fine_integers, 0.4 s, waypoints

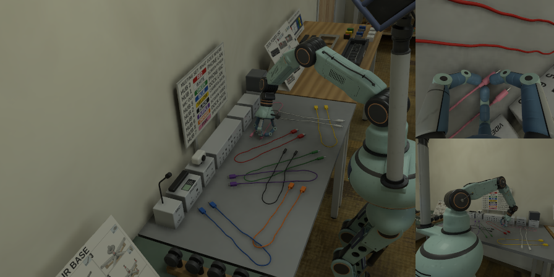R 528 -175 806, 0 41 -91, 87 45 20, 17, tips 0 -15 133, 15 9 132, -14 8 133. Base. Camera -65 1486 1977, 40 -73 -55, -90 -42 -9
52838,-17472,80552,-14548,-24864,-5319,1699,0,-1523,13307,1535,896,13227,-1426,824,13267,0,0,0

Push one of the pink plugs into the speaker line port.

52811,-17537,80153,-14562,-24857,-5296,0,0,-886,13242,1091,667,13308,-711,453,13285,-6,-3,-1
